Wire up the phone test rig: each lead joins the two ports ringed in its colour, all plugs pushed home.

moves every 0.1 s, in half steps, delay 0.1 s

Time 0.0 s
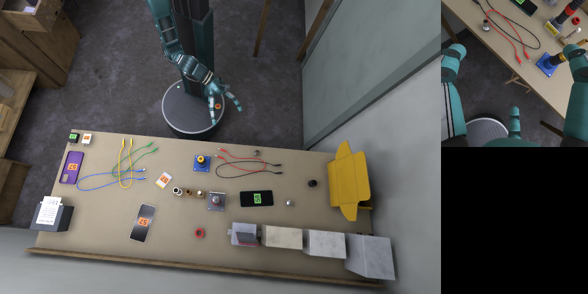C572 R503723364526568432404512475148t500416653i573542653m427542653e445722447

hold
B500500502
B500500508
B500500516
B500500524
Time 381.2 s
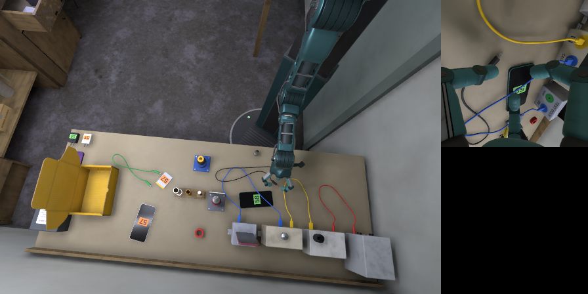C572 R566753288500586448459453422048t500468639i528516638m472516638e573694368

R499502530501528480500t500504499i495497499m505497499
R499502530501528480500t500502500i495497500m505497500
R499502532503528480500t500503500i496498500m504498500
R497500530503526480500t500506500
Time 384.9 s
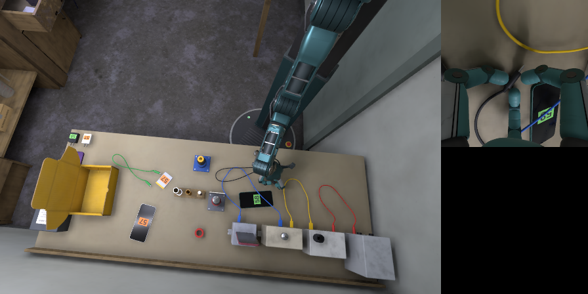C572 R566767290527587459452475416020t500482636i516509637m484509636e565690357

Rt500504500i495497500m504498500
Rt500504500i495497500m504498500
Rt500499500i500500499m504498500
Rt500502498i498499498m502499498
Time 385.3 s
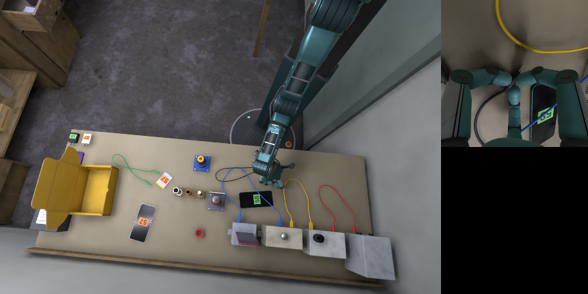C572 R566767290527587458452475416012t500486637i512507637m487507636e565690357

Rt500504497i495497497m504498497
hold
R502504502t500504497i497498499m504498497
R502498502i500499501
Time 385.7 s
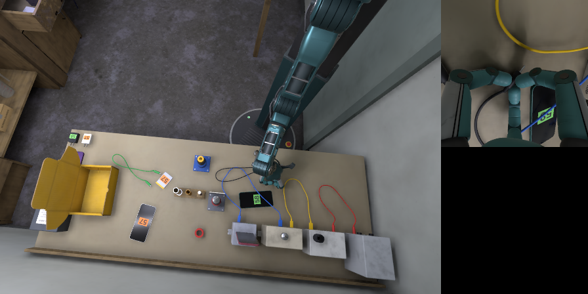C572 R566767290528587458452475416009t500486637i509505634m488507636e565690357

R502490502t500504497i501500502
R500480500i502501502m503497497
R500472500t500503498i502501502m503498498
R500472500m503497498
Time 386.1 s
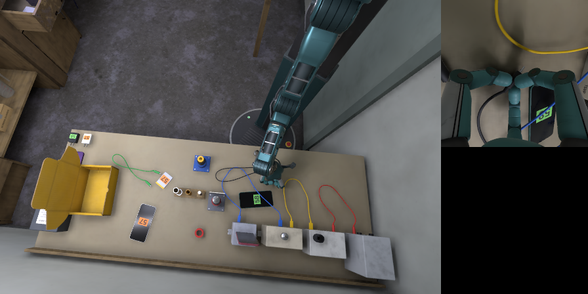C572 R567765290528587459452475416008t500487636i509505635m488507636e566691358

R500478500i501500501m503497498
R500488500m503497497
Ri500499500m502497497
R500498500m502497497
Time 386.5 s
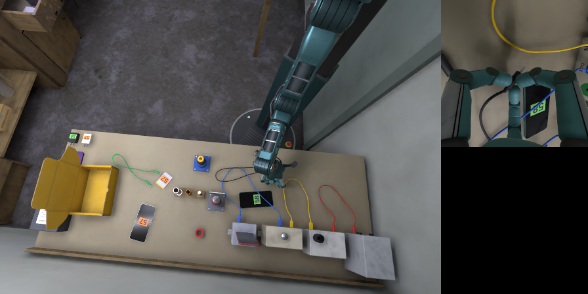C572 R566760290528587459452475416009t500487636i510506636m488507636e566691359

Rm503497497
Rm503497498
Rm503497498
Rm503497498
